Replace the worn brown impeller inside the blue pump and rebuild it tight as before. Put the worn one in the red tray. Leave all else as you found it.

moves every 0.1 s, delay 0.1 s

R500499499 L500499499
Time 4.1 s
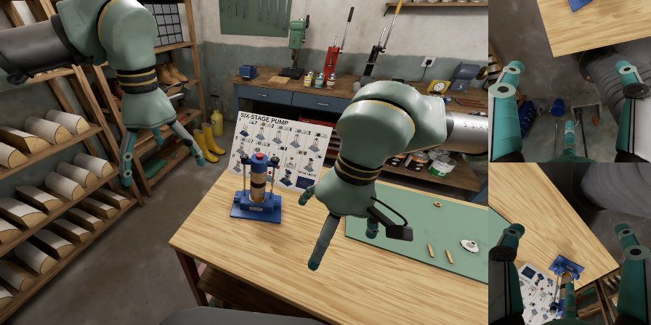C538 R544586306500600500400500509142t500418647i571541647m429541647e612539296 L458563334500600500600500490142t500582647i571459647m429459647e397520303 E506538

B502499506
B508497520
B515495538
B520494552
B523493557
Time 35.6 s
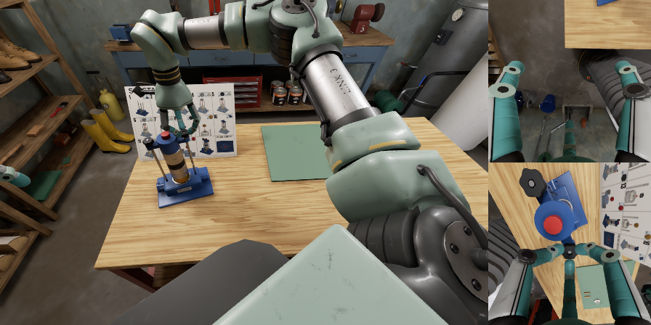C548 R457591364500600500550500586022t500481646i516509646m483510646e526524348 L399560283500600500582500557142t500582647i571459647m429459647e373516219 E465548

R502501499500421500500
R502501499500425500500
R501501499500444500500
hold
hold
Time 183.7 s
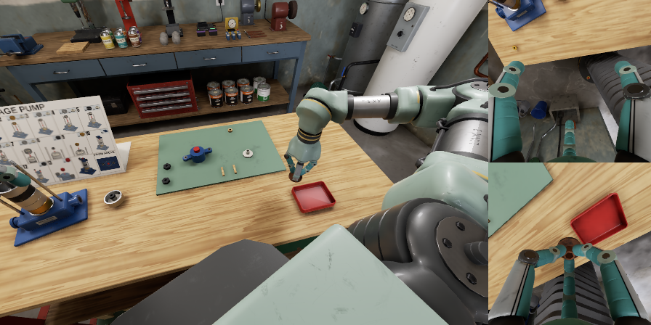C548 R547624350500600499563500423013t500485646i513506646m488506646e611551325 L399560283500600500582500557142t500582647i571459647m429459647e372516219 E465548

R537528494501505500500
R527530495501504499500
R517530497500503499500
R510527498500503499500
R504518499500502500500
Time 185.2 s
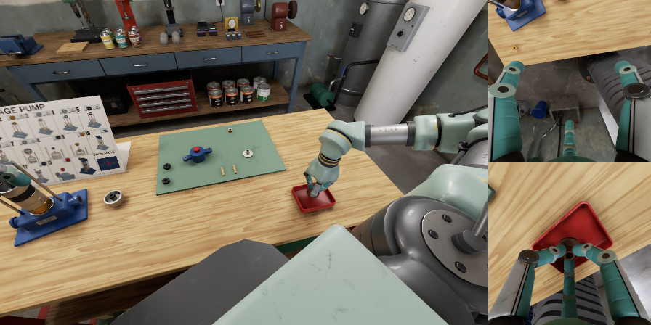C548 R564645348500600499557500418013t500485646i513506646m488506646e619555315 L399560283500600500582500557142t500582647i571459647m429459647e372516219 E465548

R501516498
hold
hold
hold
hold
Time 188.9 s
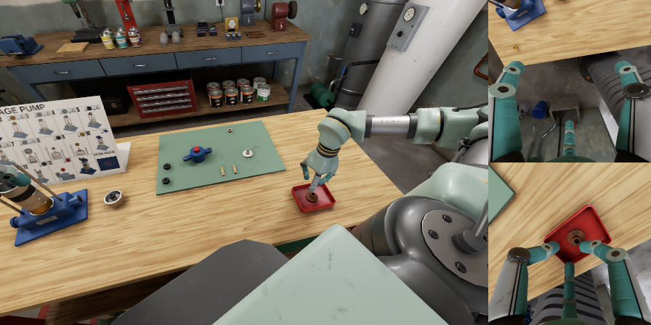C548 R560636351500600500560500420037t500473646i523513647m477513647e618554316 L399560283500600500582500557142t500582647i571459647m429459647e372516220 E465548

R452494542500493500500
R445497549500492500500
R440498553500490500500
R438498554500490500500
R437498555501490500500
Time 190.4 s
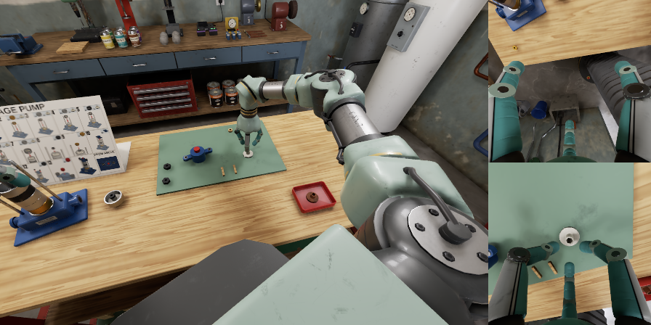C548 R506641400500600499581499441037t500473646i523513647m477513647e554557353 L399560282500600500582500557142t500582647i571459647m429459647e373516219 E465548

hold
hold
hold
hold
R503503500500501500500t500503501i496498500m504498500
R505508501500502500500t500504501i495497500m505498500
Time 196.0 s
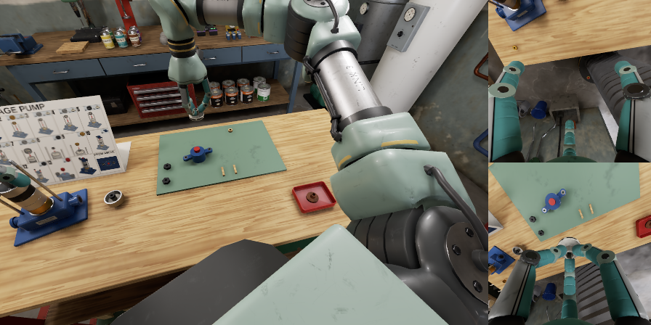C548 R466580374500600500576500435011t500486646i512506647m488507646e533523349 L399560282500600500582500557142t500582647i571459647m429459647e373516219 E465548

hold
hold
R502499499
hold
hold
R502499499
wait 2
B501503502
B506513509
B512527519
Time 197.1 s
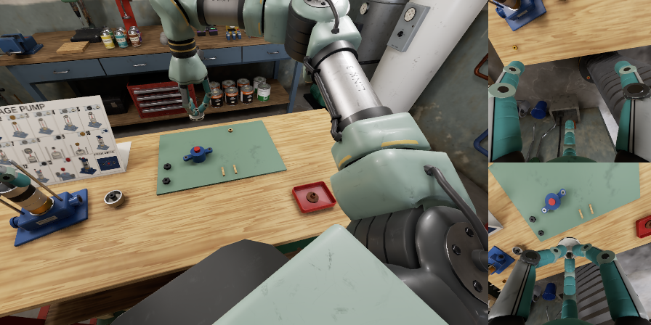C548 R467580374500600500576500435011t500486646i512506647m488507646e533523349 L399560282500600500582500557142t500582647i571459647m429459647e372516219 E465548

B517540528
B521549534
B523553536
B522552535
B519546531
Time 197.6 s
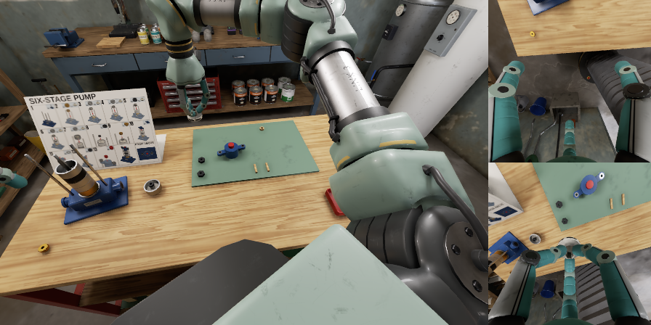C548 R465580374500600500576500435011t500486646i512506647m488507646e532523348 L398560282501600500582500557142t500582647i571459647m429459647e373517218 E465548

B515535525
Ri487495493 B509522516
B505510507
B506509507
B513519516
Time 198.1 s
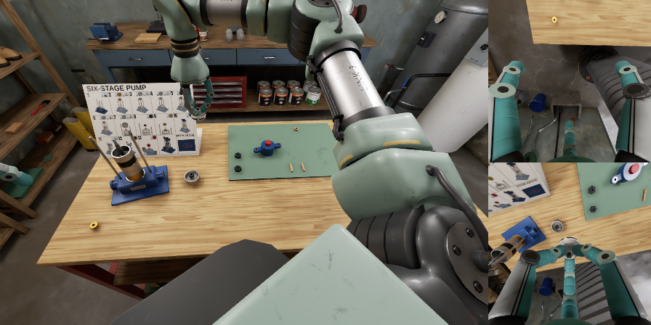C548 R469580375500600500576500435011t500486646i512507647m488507646e537523350 L401560283500600500582500557142t500582647i571459647m429459647e375516220 E465548

B522533525
B528543532
B531548536
B531548537
B529544533
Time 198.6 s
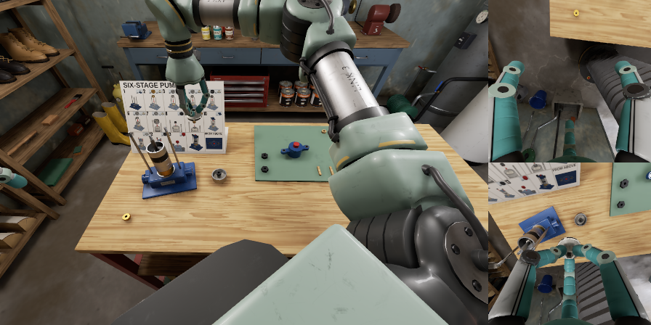C548 R465581374500600500576499435011t500486646i512507646m488507646e530523348 L397560282500600500582500557142t500582647i571459647m429459647e372517217 E465548

B523536527
B516525519
B508512510
hold
hold
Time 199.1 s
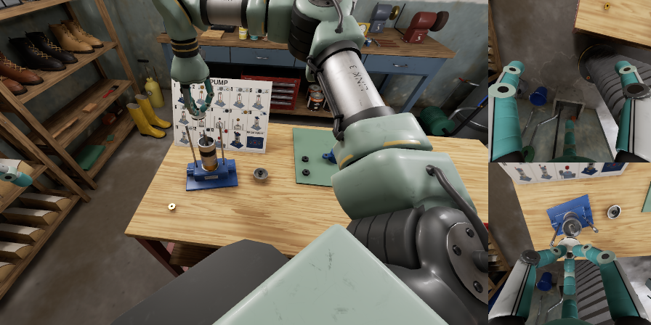C548 R469580374500600500576500435011t500486646i512507646m488507646e537523349 L401560282500600500582500557142t500582647i571459647m429459647e375516220 E465548

hold
hold
Rt500507497i488494493
hold
hold
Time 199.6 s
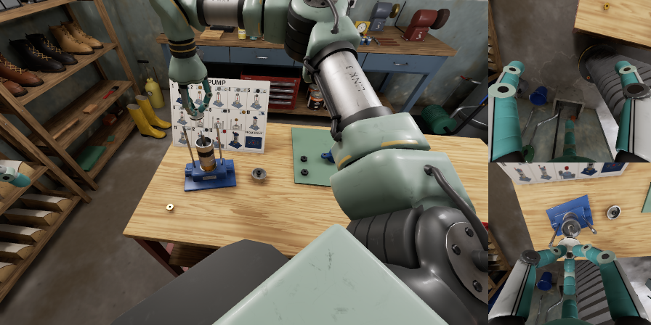C548 R467580374500600500576500435011t500486646i512507646m488507646e533523349 L399560283500600500582500557142t500582647i571459647m429459647e373516219 E465548

hold
hold
R502499499
hold
hold
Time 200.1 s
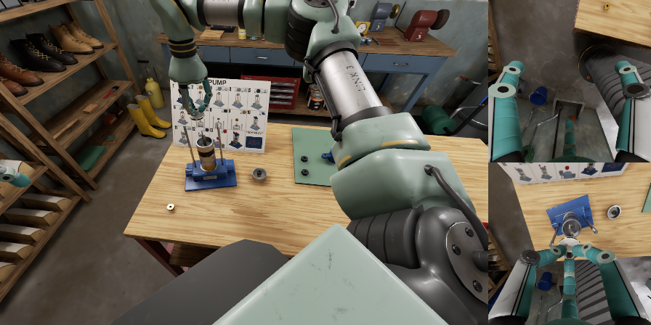C548 R467580374500600500576500435011t500486646i512506646m488506646e533523349 L399560282500600500582500557142t500582647i571459647m429459647e373516219 E465548

hold
hold
L501499499
hold
hold
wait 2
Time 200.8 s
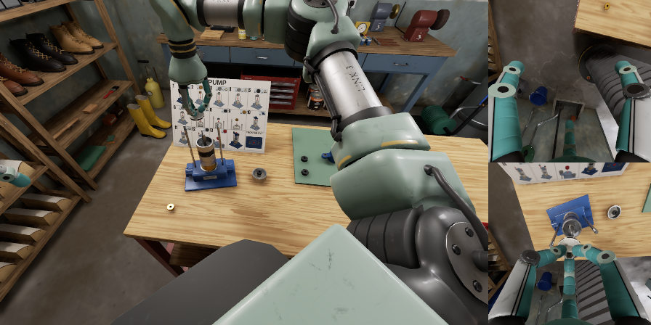C548 R467580374500600500576500435011t500486646i512506646m488506646e533523349 L399560283500600500582500557142t500582647i571459647m429459647e373516219 E465548

R504503499500501500500t500508496i489494494m511494494
R506507499
R507512499500502500500
R506514500500503500500
R504517500500503500500
R503519500500503500500
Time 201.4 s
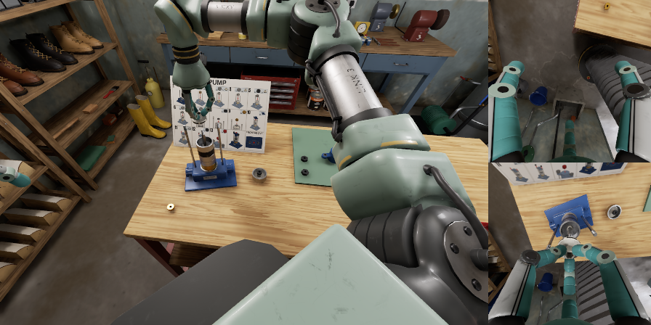C548 R468584374500600500574500433011t500486646i512506646m488507646e535525350 L399560283500600500582500557142t500582647i571459647m429459647e373516219 E465548

R502519499500503500500
R501517499500503500500
R501512498
hold
hold
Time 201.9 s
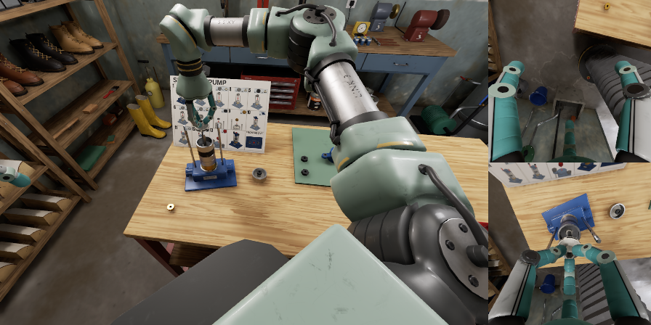C548 R469591374500600500572499430011t500486646i512506646m488507646e535529351 L399560283500600500582500557142t500582647i571459647m429459647e373516219 E465548

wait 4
R500499499
hold
hold
hold
R501499499500503501500t500507497i490495495
R501500499499506502500t500506497i491496495m509494495
R501503499499506502500t500506498i492497496m508495496
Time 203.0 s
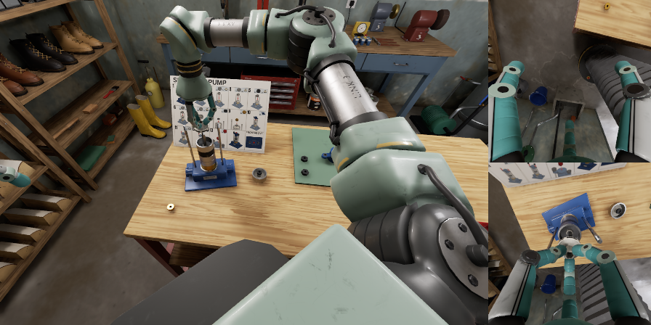C548 R468591374500600500571500429011t500486646i512506646m488507646e535530351 L399560283500600500582500557142t500582647i571459647m429459647e373516219 E465548

R501507498t500505498m507495496
R502510498i493497497
R502513499t500505498m506496497
R501514499
R501514499
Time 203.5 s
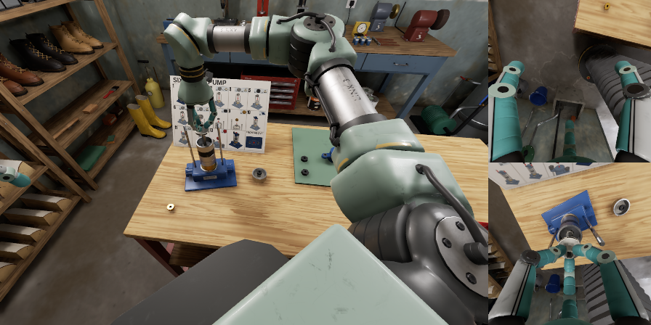C548 R469595374498600499567500426012t500485647i512506647m488507647e536532352 L399560283500600500582500557142t500582647i571459647m429459647e373516219 E465548

R501512499
R501509499t500504498i494497497
hold
Rm505497497
Ri494498497
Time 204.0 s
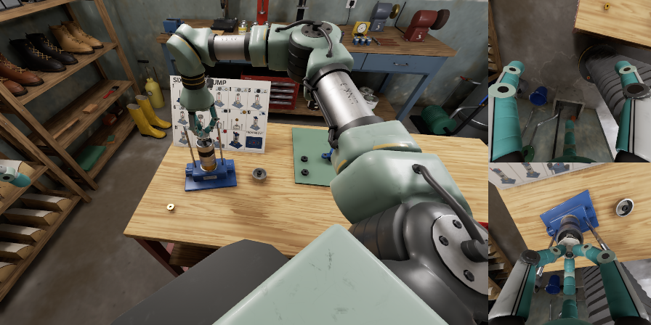C548 R468600374498600499567500426012t500485647i512506647m488507647e537535352 L399560283500600500582500557142t500582647i571459647m429459647e373516219 E465548

hold
hold
R501501499500489500500
R501503499500480500500
R501508499500480500500
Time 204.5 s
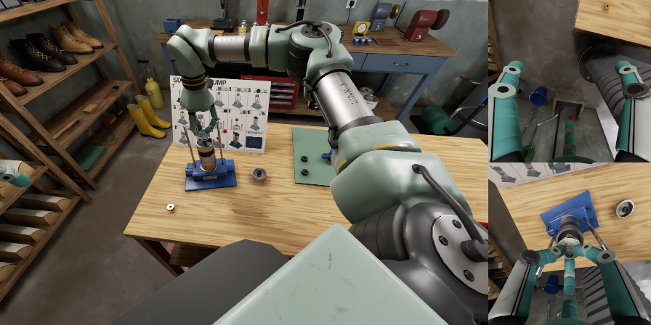C548 R468600374499600499571500429012t500485647i512507646m488507646e537535352 L399560283500600500582500557142t500582647i571459647m429459647e373516219 E465548

R501513498
R501516498
R501517498501498499500
R501516499
R500514498
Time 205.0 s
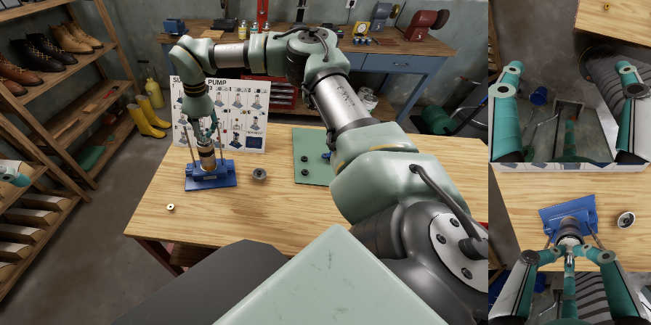C548 R469605374499600499580500441012t500485647i512507646m488507646e536538353 L399560283500600500582500557142t500582647i571459647m429459647e373516219 E465548

R500511499501500500500
R501508499
R501505499
hold
hold
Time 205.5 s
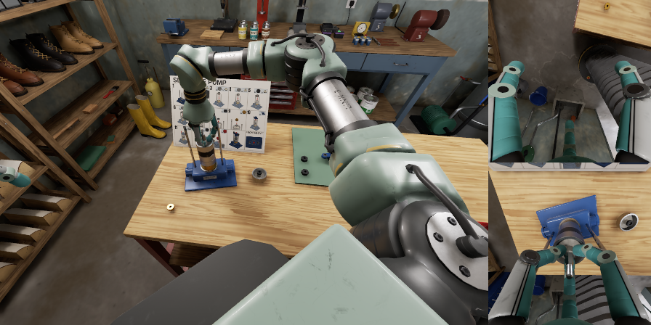C548 R468610374500600500580500441012t500486646i512507646m488507646e536540353 L399560283500600500582500557142t500582647i571459647m429459647e373516219 E465548

hold
Rt500502499i497498499m503498499
Rt500499500i499500500m500500501
Rt500498500i501501500m499501500
Rt500497500i503502500m498501500
Rt500496500i504502500m497502499
hold
Rm497502500
Ri502501500
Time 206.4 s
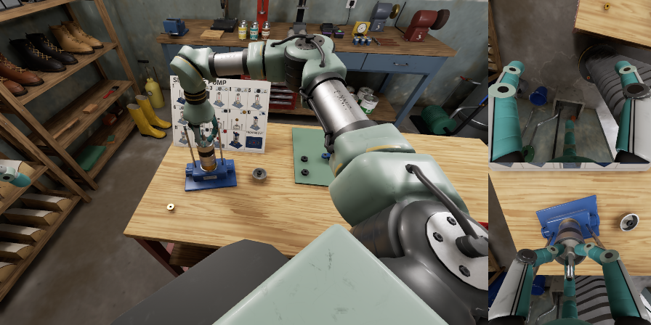C548 R468610374500600500580500441020t500482646i515509646m485509646e536540353 L399560283500600500582500557142t500582647i571459647m429459647e373516219 E465548

R501497499500499500500
R501495499500497500500t500499500i502501500
R501493499500495500500
R501492498500493500500i501500500
R501491498500492500500
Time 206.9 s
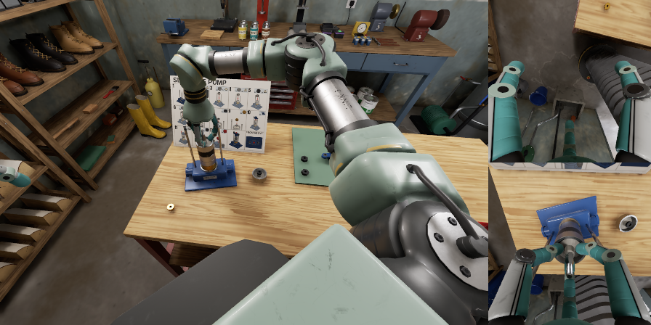C548 R469609374500600500582500443024t500480646i518510646m483510646e536540353 L399560283500600500582500557142t500582647i571459647m429459647e373516219 E465548

R501491498500492500500
R501492499500494500500
hold
hold
hold
